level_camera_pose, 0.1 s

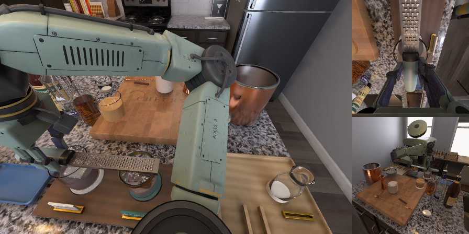R -275 284 166, -18 98 2, -9 0 -100, 35. Base. Head 5 45. Camera 428, 0 71 71, 100 0 0
R431571291482598502491500400035 B500500500 E500500

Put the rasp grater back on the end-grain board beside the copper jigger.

R432569292482598502490500400024
